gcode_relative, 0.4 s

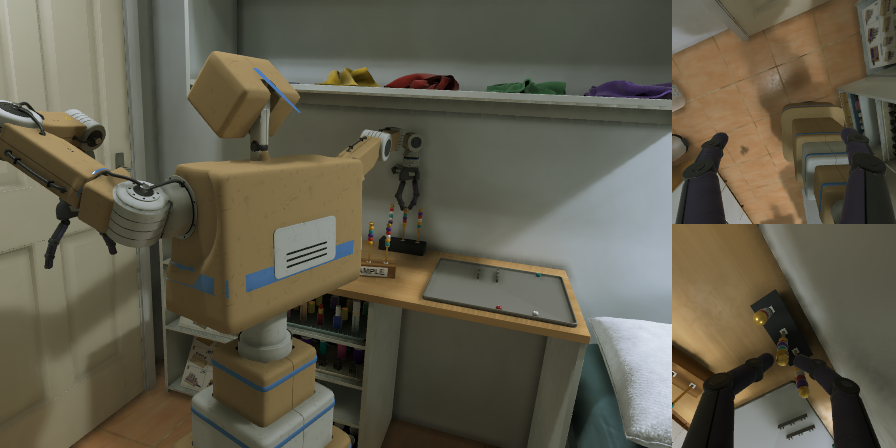R 93 -802 173, -1 1 -100, -26 -96 -1, 22, tips 0 -20 146, 0 19 147. L 409 217 136, 0 0 -100, 0 -100 0, 126, tips 0 75 146, 0 -74 147. Base. Camera -703 688 521, 58 -77 -25, -79 -61 5

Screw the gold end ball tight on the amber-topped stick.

T1 G91 G1 X-0.5 Y0.9 Z10.5 A0.1 B-0.2 C40.1 S21.9
